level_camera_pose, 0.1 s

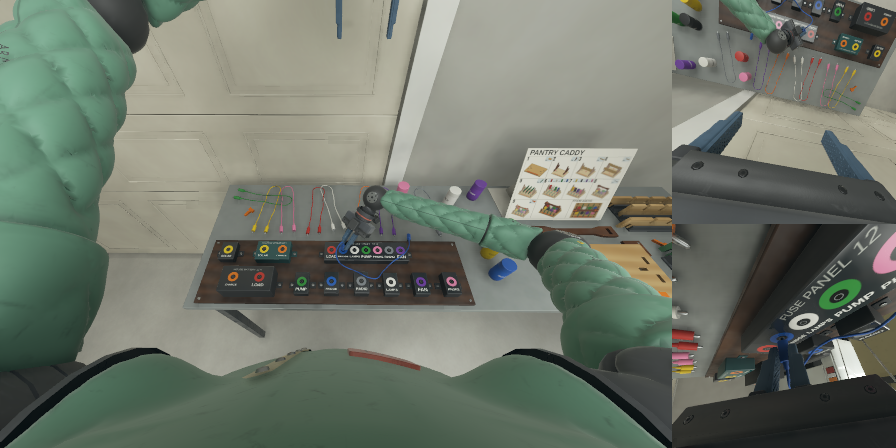R 31 746 433, -51 71 -50, 70 0 -72, 13. L 69 183 701, 0 100 0, -100 0 0, 110. Base. Head 0 54. Camera 818, 0 82 58, 100 0 0
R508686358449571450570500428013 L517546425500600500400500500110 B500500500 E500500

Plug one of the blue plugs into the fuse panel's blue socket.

R508687358449571451570500428000
